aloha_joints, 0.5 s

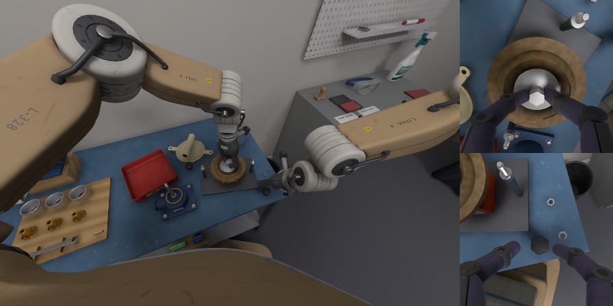R joints 98 14 -120 122 -56 -31 -88, 354 -104 91, 34 19 -92, 20 -97 -12, 39, tips 0 -28 146, 0 28 146. L joints 105 -10 -128 74 -54 23 -138, 418 55 107, 0 0 -100, -70 -71 0, 15, tips 0 17 147, 0 -15 147. Torso joints 502. Base. Head 7 53. Camera 95 8 603, 59 7 -80, 12 -99 0
[1.826, -0.170, -2.231, 1.283, -0.947, 0.409, -2.417, 0.12, 0.000, 0.017, 0.147, 0.000, -0.015, 0.147, 1.708, 0.236, -2.095, 2.125, -0.973, -0.538, -1.539, 0.31, 0.000, -0.028, 0.146, 0.000, 0.028, 0.146, 0.502, 0.000, 0.000, 0.000, 0.122, 0.927]

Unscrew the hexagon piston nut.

[1.826, -0.170, -2.232, 1.283, -0.947, 0.409, -2.416, 0.00, 0.000, -0.016, 0.129, 0.000, 0.025, 0.121, 1.708, 0.236, -2.095, 2.126, -0.973, -0.538, -1.539, 0.31, 0.000, -0.027, 0.146, 0.000, 0.028, 0.146, 0.502, 0.000, 0.000, 0.000, 0.122, 0.927]
